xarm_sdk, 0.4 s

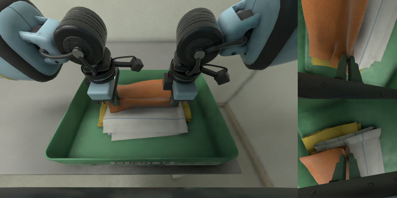R 454 -81 79, 11 0 -99, -99 -1 -11, 8. L 452 110 80, 10 -1 -99, -99 -1 -10, 6. Base. Head 0 52. Camera 228 0 372, 62 0 -78, 0 -100 0
right.set_servo_cartesian([453.8, -81.4, 78.9, -173.5, 0.2, -89.4])
right.set_gripper_position(64)
left.set_servo_cartesian([451.7, 109.6, 80.3, -174.0, -0.6, -89.5])
left.set_gripper_position(48)
base.move(0.0, 0.0, 0.0)
head.move(0.1, 51.6)

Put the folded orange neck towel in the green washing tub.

right.set_servo_cartesian([443.0, -81.4, 66.6, -175.5, 0.2, -89.4])
right.set_gripper_position(40)
left.set_servo_cartesian([441.4, 109.9, 67.7, -176.0, -0.6, -89.5])
left.set_gripper_position(34)
base.move(0.0, -0.1, 0.0)
